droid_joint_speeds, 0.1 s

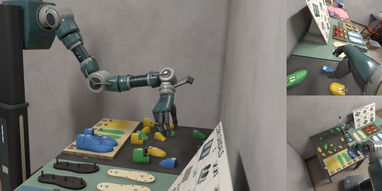R joints 12 30 70 70 -41 -93 103, 123 -738 154, 3 -29 -96, -100 -9 0, 67, tips 15 6 124, 23 87 125, 6 88 125, -10 40 66, -21 39 59. Torso joints 813. Base. Camera -818 -1234 511, 81 55 -21, 57 -82 4

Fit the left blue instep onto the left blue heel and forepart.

[-0.02, -0.02, 0.03, -0.45, -0.01, 0.38, 0.29, 0.30, 0.000, 0.000, 0.000, 0.000, 0.000, 0.000, 0.000, 0.000, 0.000, 0.000, 0.000, 0.000, 0.000, 0.000, 0.000, 0.000, 0.000, 0.000, 0.00]
